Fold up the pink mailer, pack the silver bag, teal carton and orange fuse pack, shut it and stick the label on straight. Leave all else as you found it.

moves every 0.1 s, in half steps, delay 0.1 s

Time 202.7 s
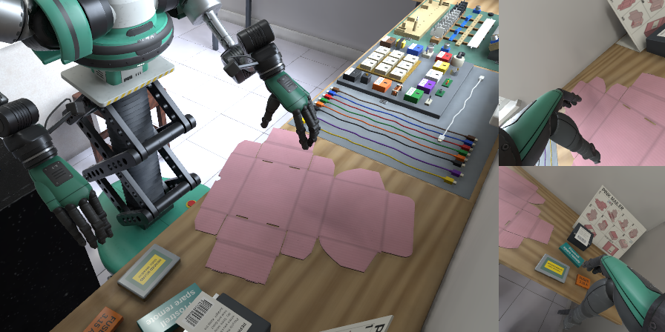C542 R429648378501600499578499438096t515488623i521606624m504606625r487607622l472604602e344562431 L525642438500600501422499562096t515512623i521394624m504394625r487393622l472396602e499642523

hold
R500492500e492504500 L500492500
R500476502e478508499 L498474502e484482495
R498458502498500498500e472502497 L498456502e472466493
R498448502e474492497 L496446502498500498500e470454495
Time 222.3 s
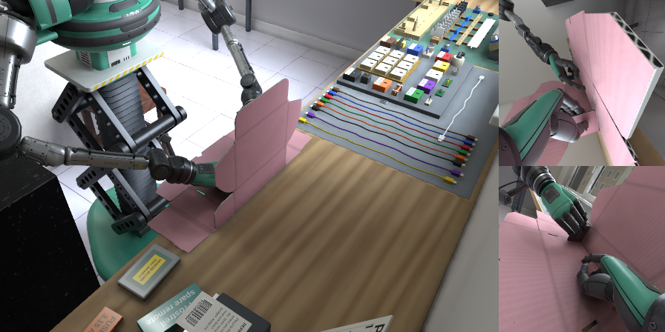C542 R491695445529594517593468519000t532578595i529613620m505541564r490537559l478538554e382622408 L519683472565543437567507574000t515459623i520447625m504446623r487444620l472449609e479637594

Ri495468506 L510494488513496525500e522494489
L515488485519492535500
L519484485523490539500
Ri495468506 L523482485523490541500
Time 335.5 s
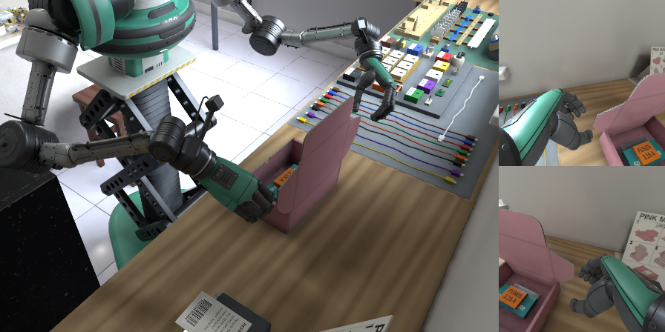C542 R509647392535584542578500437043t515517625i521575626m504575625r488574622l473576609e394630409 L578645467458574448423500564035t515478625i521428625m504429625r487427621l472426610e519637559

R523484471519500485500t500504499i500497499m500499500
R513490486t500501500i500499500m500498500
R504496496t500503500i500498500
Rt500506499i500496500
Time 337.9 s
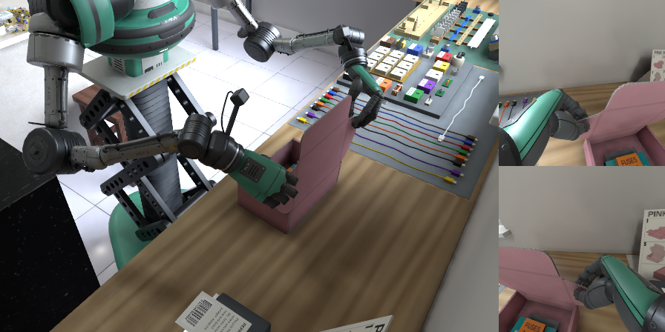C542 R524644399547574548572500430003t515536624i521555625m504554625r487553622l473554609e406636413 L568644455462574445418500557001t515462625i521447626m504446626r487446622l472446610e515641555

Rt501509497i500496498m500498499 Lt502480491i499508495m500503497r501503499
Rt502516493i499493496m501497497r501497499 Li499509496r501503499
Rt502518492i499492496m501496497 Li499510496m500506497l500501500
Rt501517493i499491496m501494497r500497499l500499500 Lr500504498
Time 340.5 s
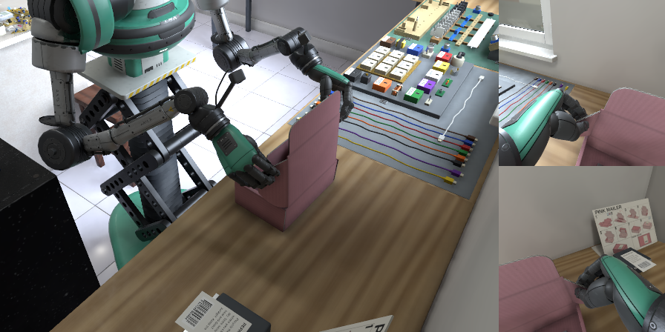C542 R517645408569572509518495402000t515539623i520552625m504553625r488553621l473550609e402649434 L557645460504571430400504499000t515459624i521447625m505446625r488446622l473449609e489652557

R516508545500536494500i500490496m501493496r500498499 L461510481494464498500e483506483
R518510545498532492500e534512541 L459514476492468496500t500485494r499500500e469508475
R504520542492518490500e497504522 L460522489490482492500e460506503
R487530538488504490500t499515494i500488495m500496498e458500510 L460532505492496488500e462502543
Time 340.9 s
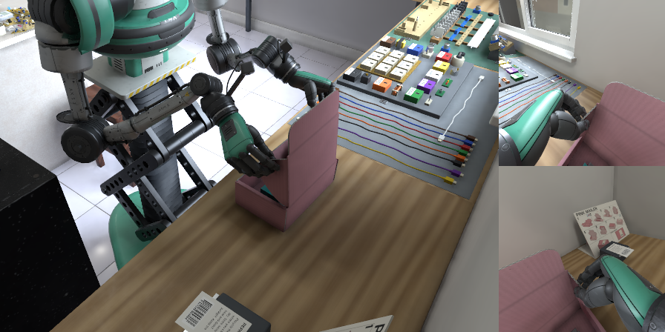C542 R518645415572568488490494401000t517540624i520556626m505551624r488550620l473550609e409653446 L551646458526568431405506471000t518458624i521443626m505447625r488449620l473449609e484654554

R477540535484490493500 L461542517497510484500t497485494m500503499
R477546529482484497500 L467548519499516482500
R481552525480478499500t497515494 L473552515503522482500
R483554521478474501500 L478556511505524480500
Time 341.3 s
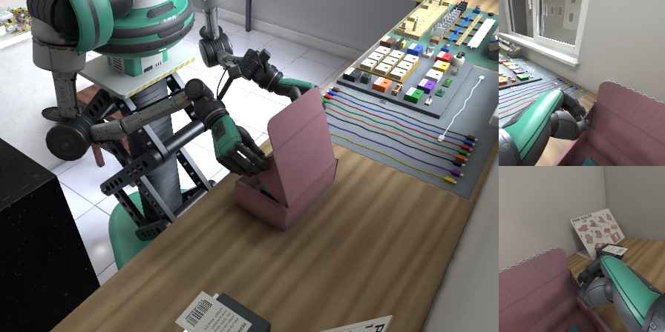C542 R512650420577561480489482402000t518540624i521557626m505551624r488550620l473550609e397652446 L545651463534560428406518471000t518458624i521441626m505447625r487449620l473449609e477653566

R485558517478474501500 L482558509505524476500t496485494r501500500
R489558516478478501500t496514494m500498499 L484558509507522476500
R494552512480482503500 L488552506507518482500t494484493i499517494m500500499
R498542508486486503500t493515494i499484495m500500501 L492542502506514488500t493485494m500502499
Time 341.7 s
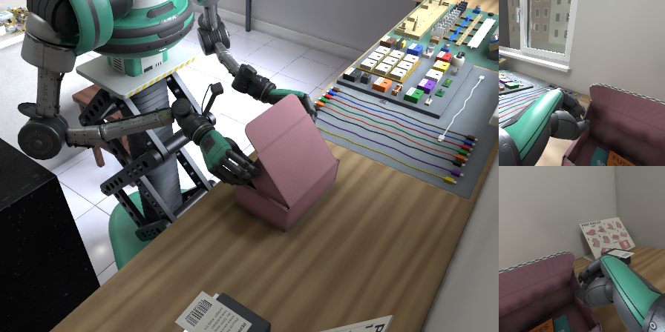C542 R507659423581556481503465406000t520539624i521559626m505549623r488550620l473550609e384648442 L541660467534556424408535484000t519460624i521440627m505450624r488449620l473449609e475649579

R502528504494490504500t493514495m500499500 L496528498504510494500
hold
L500514496t492484493m500501499
R506512500t492515494i500483494m500499499
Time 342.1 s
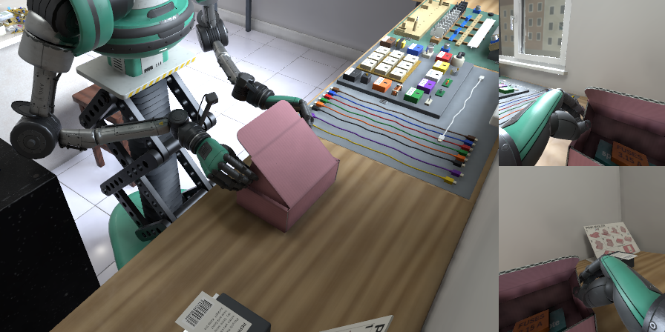C542 R506663424582555481507459409001t519538624i520560627m505548624r488550620l473550609e382647441 L539664467534555424410541489001t519460624i520439627m505451623r488449620l473449609e474648581

Rt494511496i500487496 Lt494488496i500514496
Rt498504499i500496499m499500500 Lt498496499i500505499m500500501
Rt500499500i500501500m500501501l500501500 Lt500501500i500499500m500499501r500499500l500499500
Ri500502500m500502501r500502500l500502500 Lt500501500i500499500m500498501r500498500l500498500
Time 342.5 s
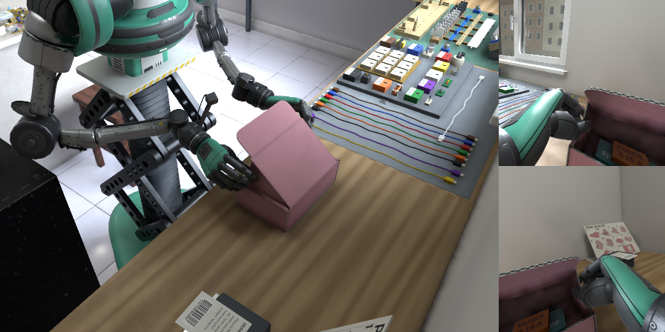C542 R506663424582555481507459409001t519538624i520560627m504548623r488550620l473550609e382647441 L539664467534555424410541489001t519461624i520439627m505451623r488449620l473449609e474648581

R504508500500496504500t500498500i500502500m501503501r500503500l500503500 L500506496t500502500i500498500m500498500r500497500l500497500
Rt500498500i500502500m500503500r500504500l500503500 Lt499502500m500497500r500497500l500497500
Rt499494500i500504499m500508500r500508501l499507500 Lt498506500i500497499m500492500r500493500l500494500
Rt497489500i501508498m500512500r500509500l499513500 Lt497511500i500492499m500487501r500488501l498486500
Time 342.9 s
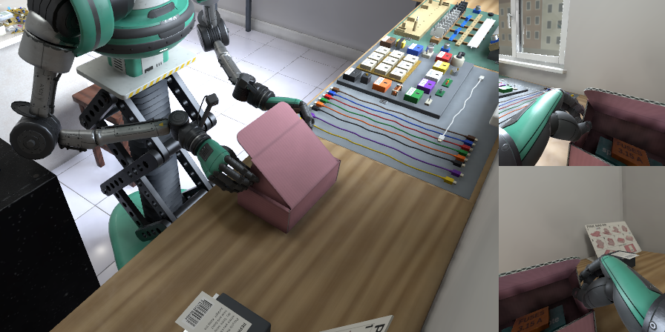C542 R506664424581556482508459409007t519536624i520564627m505551624r488553620l473553609e382647441 L539665467533556424409541491006t520463625i520435628m505448624r488446620l473447609e474648582

R502502500t497489500i501509497m500513501r500513501l500516500 Lt497511500i501490498m500487501r500487501l499486501
Rt497493500i501506498m500512501r500510501l500513500 Lt497508500i501494497m500489501r500490501
Ri501500500m500508501r500508501 Li501500499l501493500
Rl500503500 Li500504500
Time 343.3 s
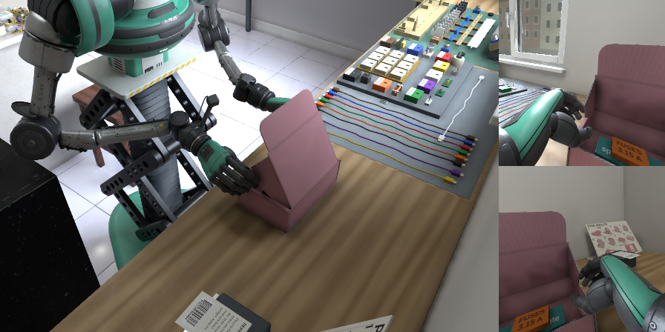C542 R507665424581556483509459409029t517525624i521572625m504565625r488566621l472569609e382647441 L539666467532556424409540491029t517474625i521426625m504434625r488433621l472432610e475648582

Rt499500500i500497501 Lt499501500
Li500503500
R496500502i500498500 L498500504i500503500
R475502513i500498500e480490495 L483502521502502500500i500503500e495488526
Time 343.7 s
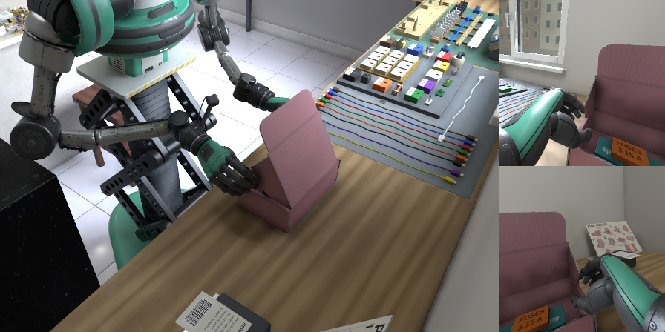C542 R507665424581556483509459409030t515524624i521571626m504569625r488569621l472571609e382647441 L539666467532556424409540491030t515476625i521429626m504431625r488431622l473429609e475648582

R455504522496498502500 L471504539504502496500e486478544
R453502516486496507500 L476500543509504486500
R464500505478494511500 L491498536515506479500i500499500
R478498493473494513500 L503498524517508477500i500499500
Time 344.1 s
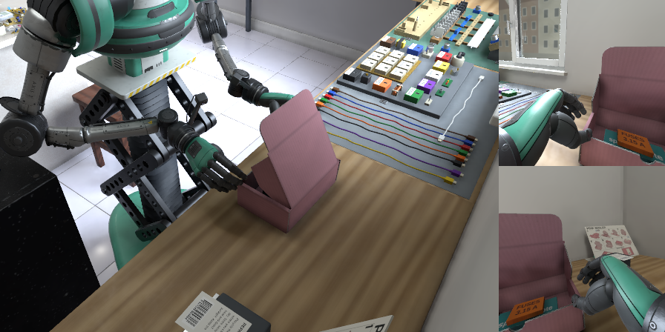C542 R498665427579558481513453413029t515524624i521569626m505569625r488569621l472571609e376643439 L535666475534558426412546496029t515476625i521432626m504431625r488431622l473428609e473644589

R486498487472492513500 L511498516517508475500
R489498486472492513500 L512498512519506475500
R489496486472492513500 L512496512519506475500
R489496486471492515500 L512496512519508475500
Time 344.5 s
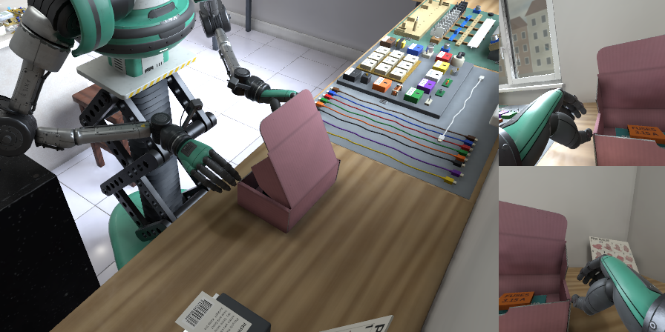C542 R495665424575561473523438425029t515524624i521569626m505569625r488569621l472571609e372640435 L537666478541561432422561508030t515476625i521431626m504431625r488431622l473428609e475641594

R491492486472492513500t500498500i500503500m499503500r500503500l500503500 L516496513519508479500t500502500i500498500m500497501r499497500l500498500
R493476486472490501500t500492500i500508500m499508500r500508500l500508500 L528494505524506495500t500508500i500492500m500492501r499492500l500492500e540488509
R495456484474488489500 L542492496529504515500t500513500i500487500m500487500r500488500l500489500e570486503
R499442480477486485500m500505500 L548492492535504525500t500517500i500483500m500484500r500483500l500483500e598478494
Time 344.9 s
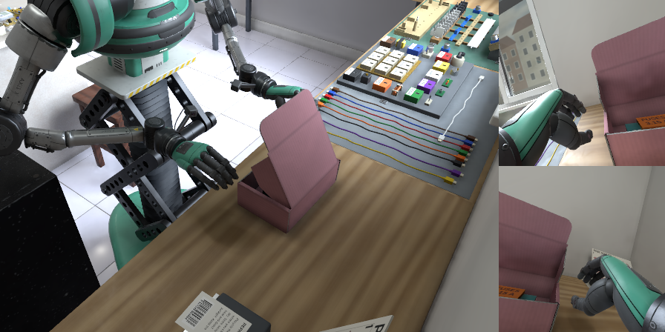C542 R493661421574557465530425441038t515520625i521574626m504574625r488574622l472576610e370636430 L542665481543568440428566522038t515480625i521426626m504426626r487426622l473424609e481638596

R505436478479482485500t500498500 L548492492537504529500t500518500i500482500m500482500r500484500l500483498e611470486
R513432482482480487500 L548494490539504529500t500518500i500482500m500482500r500483500l500485495e609466476
R519432485486480491500 L548496490539506529500t500518498i500483499m500482499r500485500l500488494
R525432487490480496500 L550496490539510529500t500513498i500488498m500486499r500485500
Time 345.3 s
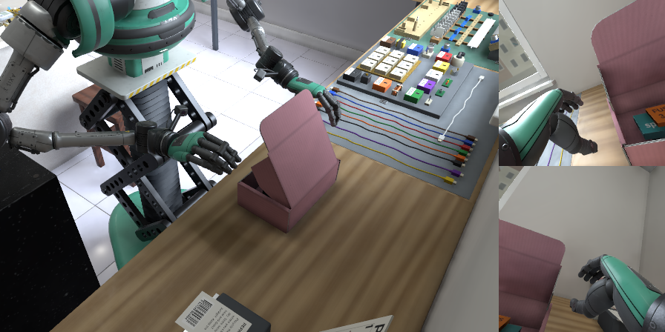C542 R495649418583546467529415455045t515517624i521577626m504577625r488577621l472579609e368628421 L551664480528586457419545537077t515499625i521406626m504407626r487408622l473407608e503633594

R527434487492480498500e510462456 L549498486537516527500l499491496
R524444491494486498500e511472466 L547498478531524525500
R518458493496490498500 L545502474525534521500
R510474496 L539502471519540517500
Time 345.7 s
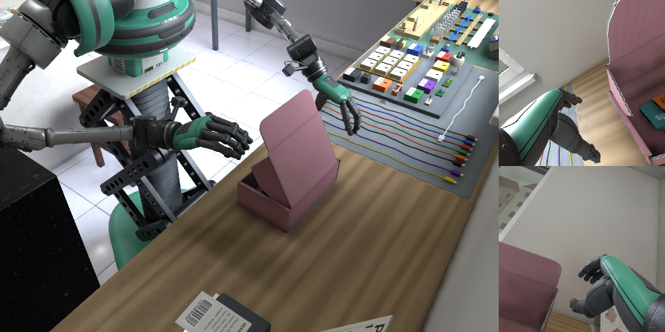C542 R501634415588542477532412466045t515517625i521577626m504577625r488577621l472579609e370621412 L562665477504598482419513558096t515512623i521399626m504394625r487393622l472397603e519627584

L533504469513542515500
L527506467507544514500
L525508467504546512500
L523508467502548510500
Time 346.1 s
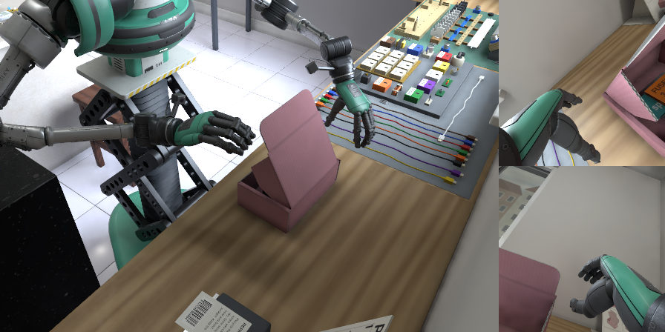C542 R502631415588541478533412466045t515517625i521577626m504577625r488577621l472579609e370620411 L569666471489599493441499581096t515512623i521399626m504394625r487393622l472396602e528623574

L523508467500548508500
L523508467502546508500
L521510467502546510500
L505512460500546510500
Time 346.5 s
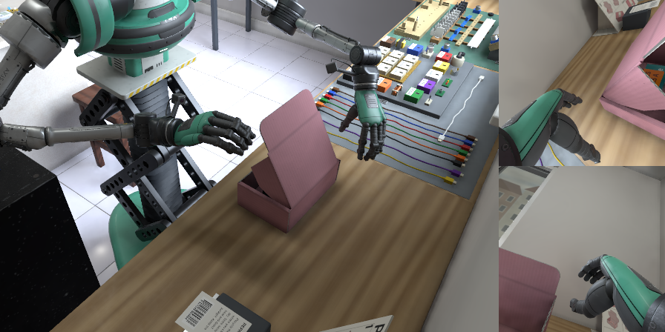C542 R502632415588541478533412466045t515517625i521577626m504577625r488577621l472579609e370620411 L574668464480598499472495596096t515512623i521399626m504393625r487393622l472396602e533622560

L486518451498542510500
L474522447500542510500
L470522445500542510500
L460520446498536508500
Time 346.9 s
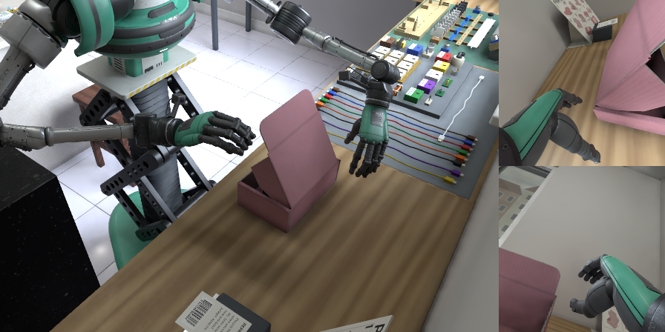C542 R502632415588541478533412466045t515517625i521577626m504577625r488577621l472579609e370620411 L571672454472596506505495600096t515512623i521399626m504393625r487393622l472396602e534619540

L450522452500530508500
L453518464500520506500
L461512477500510502500
L478508489500504500500
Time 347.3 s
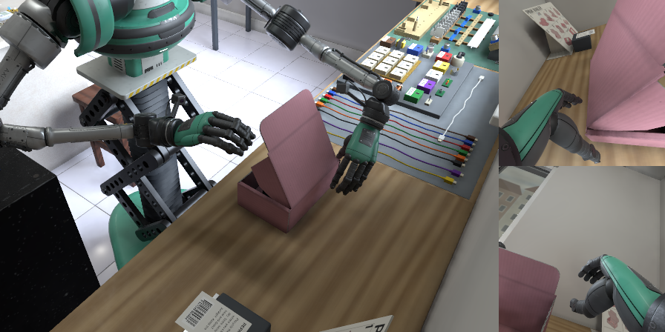C542 R502632415588541478533412466045t515517625i521577626m504577625r488577621l472579609e370620411 L562676445469594511523496597096t515512623i521399626m504393625r487393622l472396602e531615523

R500498502498500500500
L500498500
R500500500 L500498500
hold
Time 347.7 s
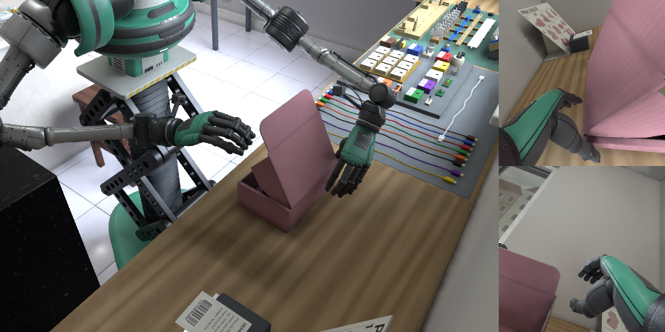C542 R502631415588541477533411467045t515517625i521577626m504577625r488577621l472579609e370620411 L559676444469594511525496597096t515512623i521399626m504393625r487393622l472396602e530616522

hold
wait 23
R508498502504496506500 L492500512500498500500
R516496507508492512500 L485500521500496500500
R531494523507490516500 L487500520500496500500
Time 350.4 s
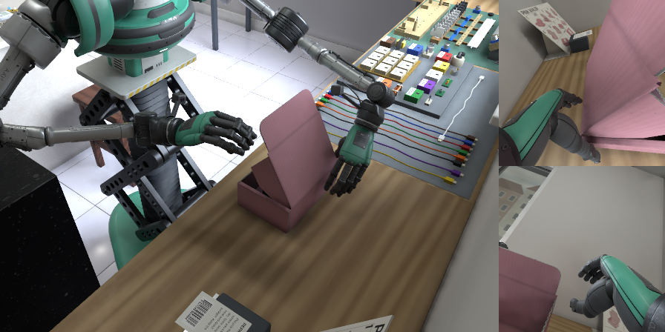C542 R503632415588544480536413466045t515517625i521577626m504577625r488577621l472579609e371619411 L558677445469594511524496597096t515512623i521399626m504393625r487393622l472396602e530617524

R546494542507490516500
R556496556506492512500
R558498566t500504500i500496500m500498500r500497500l500498500e569562517 Li501494498
R557500572t500506500i500494500m500495500r500495500l500496500e575566527
